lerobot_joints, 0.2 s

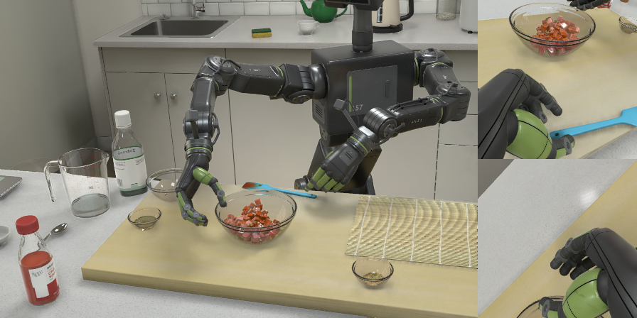R joints -46 120 27 59 -60 30 -89, 637 -598 136, 76 42 -49, 24 -89 -40, 38, tips 15 21 124, 21 74 125, 4 73 125, -12 74 122, -27 76 110. L joints 88 -14 -83 55 98 -42 39, 469 -320 72, -41 -52 -75, -79 62 0, 16, tips 15 -25 124, 15 -68 125, 6 -44 75, -10 -41 66, -21 -39 59. Torso joints 420. Camera 1818 -751 779, -90 17 -41, 21 97 -7
{"right_j1.pos": -46.4, "right_j2.pos": 120.2, "right_j3.pos": 26.6, "right_j4.pos": 58.9, "right_j5.pos": -59.6, "right_j6.pos": 30.1, "right_j7.pos": -89.1, "right_grip.pos": 39, "right_thumb_x.pos": 15.2, "right_thumb_y.pos": 20.7, "right_thumb_z.pos": 124.1, "right_index_x.pos": 21.0, "right_index_y.pos": 73.5, "right_index_z.pos": 125.4, "right_middle_x.pos": 4.1, "right_middle_y.pos": 73.0, "right_middle_z.pos": 125.2, "right_ring_x.pos": -12.4, "right_ring_y.pos": 74.1, "right_ring_z.pos": 121.8, "right_little_x.pos": -27.2, "right_little_y.pos": 76.3, "right_little_z.pos": 109.5, "left_j1.pos": 88.3, "left_j2.pos": -13.9, "left_j3.pos": -83.4, "left_j4.pos": 54.7, "left_j5.pos": 97.8, "left_j6.pos": -42.5, "left_j7.pos": 39.1, "left_grip.pos": 16, "left_thumb_x.pos": 15.1, "left_thumb_y.pos": -25.1, "left_thumb_z.pos": 124.0, "left_index_x.pos": 15.0, "left_index_y.pos": -67.7, "left_index_z.pos": 124.9, "left_middle_x.pos": 6.1, "left_middle_y.pos": -43.7, "left_middle_z.pos": 74.6, "left_ring_x.pos": -10.0, "left_ring_y.pos": -40.7, "left_ring_z.pos": 65.9, "left_little_x.pos": -21.0, "left_little_y.pos": -39.1, "left_little_z.pos": 59.3, "t1.pos": 420.0}

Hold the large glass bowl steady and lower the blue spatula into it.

{"right_j1.pos": -46.6, "right_j2.pos": 120.3, "right_j3.pos": 26.0, "right_j4.pos": 59.4, "right_j5.pos": -59.8, "right_j6.pos": 29.2, "right_j7.pos": -88.2, "right_grip.pos": 39, "right_thumb_x.pos": 15.3, "right_thumb_y.pos": 20.4, "right_thumb_z.pos": 124.1, "right_index_x.pos": 21.0, "right_index_y.pos": 73.2, "right_index_z.pos": 124.6, "right_middle_x.pos": 4.1, "right_middle_y.pos": 72.9, "right_middle_z.pos": 125.3, "right_ring_x.pos": -12.5, "right_ring_y.pos": 74.3, "right_ring_z.pos": 121.8, "right_little_x.pos": -27.1, "right_little_y.pos": 76.1, "right_little_z.pos": 109.5, "left_j1.pos": 88.0, "left_j2.pos": -14.1, "left_j3.pos": -83.5, "left_j4.pos": 54.6, "left_j5.pos": 97.5, "left_j6.pos": -42.2, "left_j7.pos": 39.3, "left_grip.pos": 17, "left_thumb_x.pos": 15.2, "left_thumb_y.pos": -24.4, "left_thumb_z.pos": 124.0, "left_index_x.pos": 14.7, "left_index_y.pos": -68.0, "left_index_z.pos": 124.9, "left_middle_x.pos": 6.0, "left_middle_y.pos": -43.7, "left_middle_z.pos": 74.8, "left_ring_x.pos": -10.1, "left_ring_y.pos": -40.9, "left_ring_z.pos": 65.9, "left_little_x.pos": -20.7, "left_little_y.pos": -39.1, "left_little_z.pos": 59.2, "t1.pos": 420.1}
